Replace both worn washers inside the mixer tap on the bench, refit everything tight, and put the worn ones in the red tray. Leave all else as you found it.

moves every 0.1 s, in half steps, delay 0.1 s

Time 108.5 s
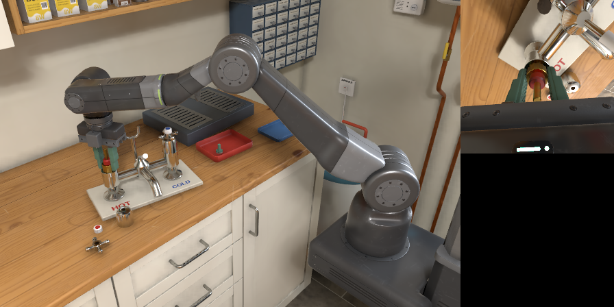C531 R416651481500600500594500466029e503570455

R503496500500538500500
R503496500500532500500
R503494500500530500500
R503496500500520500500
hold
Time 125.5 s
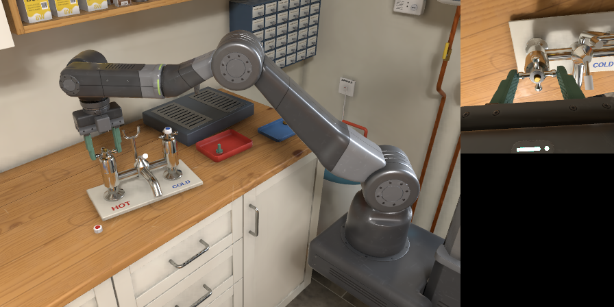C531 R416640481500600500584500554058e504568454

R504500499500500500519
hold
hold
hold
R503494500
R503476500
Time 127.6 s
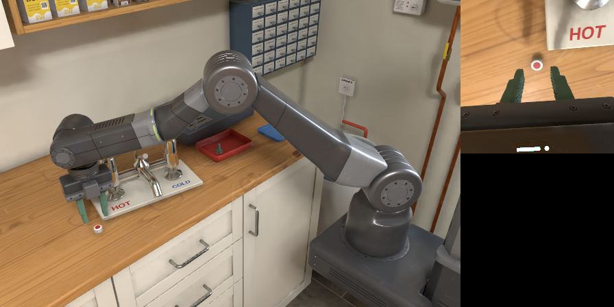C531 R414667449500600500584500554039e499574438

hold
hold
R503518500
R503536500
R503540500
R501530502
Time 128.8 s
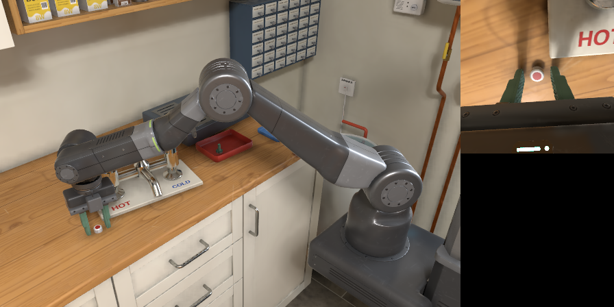C531 R413676449500600500584500554039e497578438

hold
hold
hold
R503478500501494502500
R503456500501486502500
R504426502500484500500
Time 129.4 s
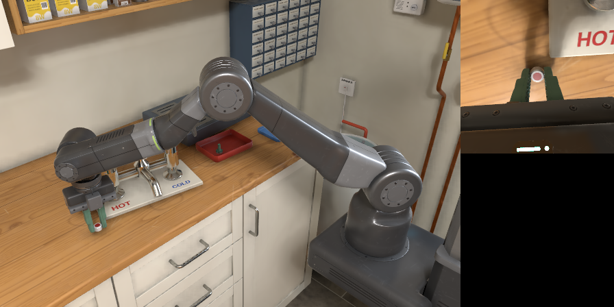C531 R413673449500600500583500556020e497577438

R503406508500486500500
R502396516500486500500
R504394525500484500500
R505398539500484500500
R507406555500486500500
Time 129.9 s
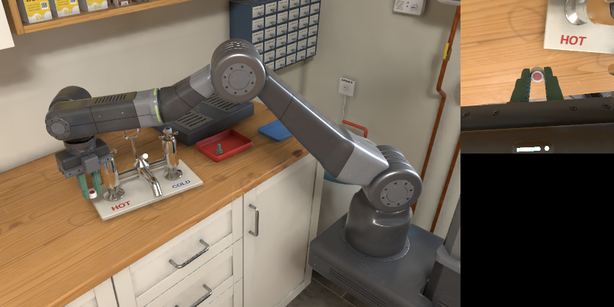C531 R414648453499600500573501568020e503569440

R508424572500486497500
R509442587502484499500
R509462594500484500500
R508474590500486500500
R507496565500486500500
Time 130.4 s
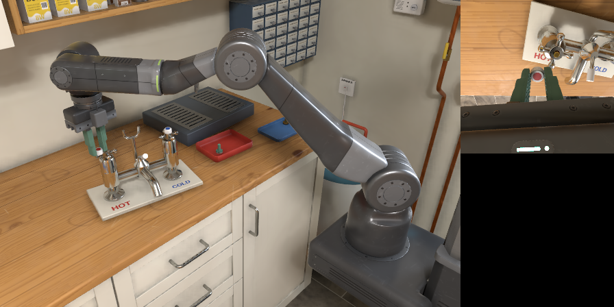C531 R415632474500600500563500578020e505566450

R505510536500486500500
R504508515501490502500
R504502505
hold
hold
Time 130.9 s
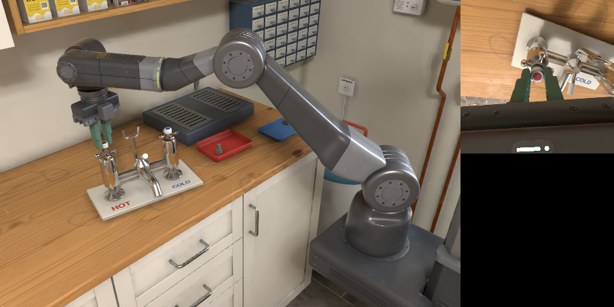C531 R416634481500600500556500583020e505567454

R503502500500516500500
R503506498500530500500
R503508498500536500500
R504506499500536500500
R503506500500534500500
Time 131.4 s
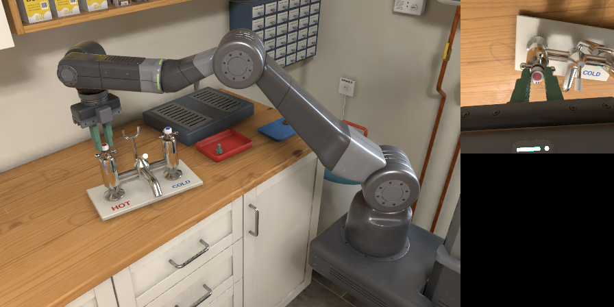C531 R416635481500600500573500569020e505567454

R503504500500532500500
R503502500500522500500
hold
hold
R503502500
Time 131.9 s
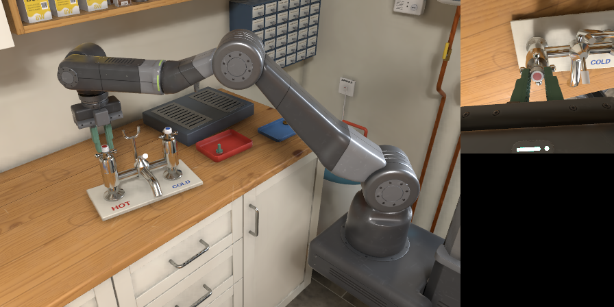C531 R416636481500600500584500554020e504568454

R503506500
R503508500
R503510500
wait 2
R503504500
R503500500
R503496500
R503492500
hold
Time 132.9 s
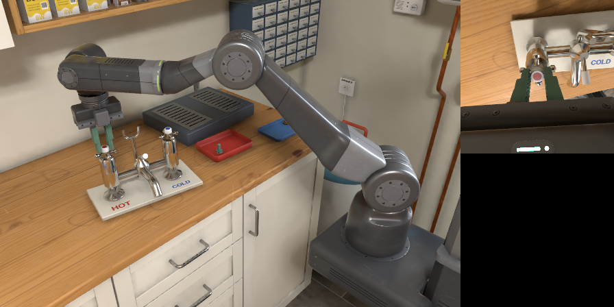C531 R416637481500600500584500554020e504568455

R503490500
hold
hold
R503490500501500502519
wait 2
R503490500500500500500
hold
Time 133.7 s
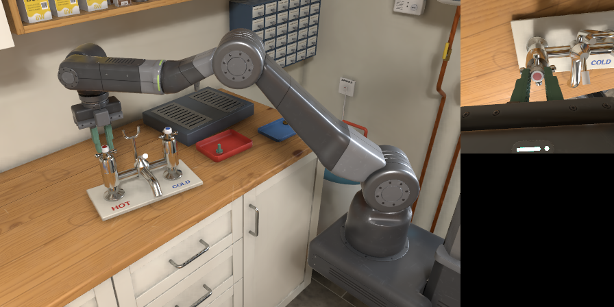C531 R416637481500600500584500554020e505567454

hold
R503492500
R506474501
R520460510
R542458526
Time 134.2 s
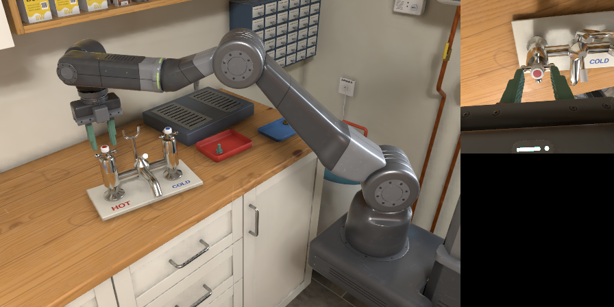C531 R416633481500600500584500554039e505567454

R564466541
R582478551
R591490556
R592496558
R591500556
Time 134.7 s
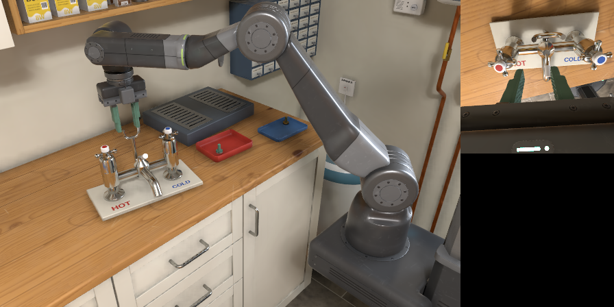C531 R433626492500600500584500554039e519554458

R587504554
R573508545
R550512532
R528510516
R512504506
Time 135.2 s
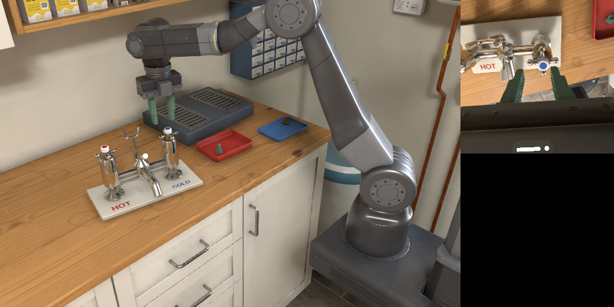C531 R453628505500600500584501554039e532545463

hold
hold
hold
R504516499
R504532499
R502534499
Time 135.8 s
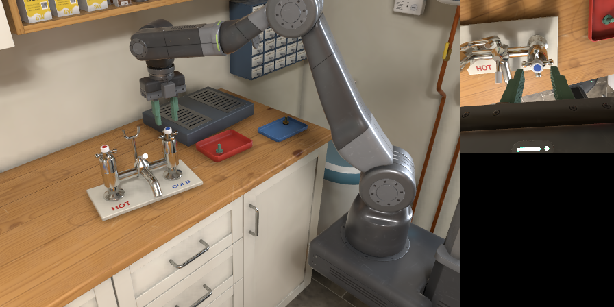C531 R454630506500600500584500554039e532545463

R502526499
R504514499
R504504499
hold
R503498500500500500461
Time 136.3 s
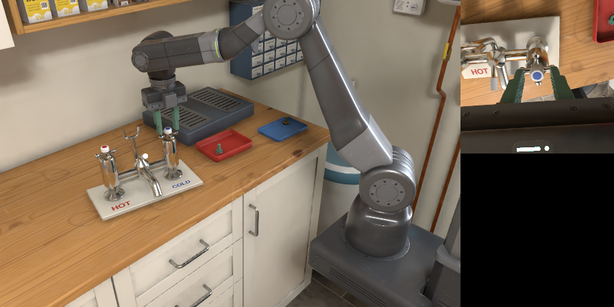C531 R454636505500600500584500554039e531546463

hold
hold
hold
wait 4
R503488500
R503476500
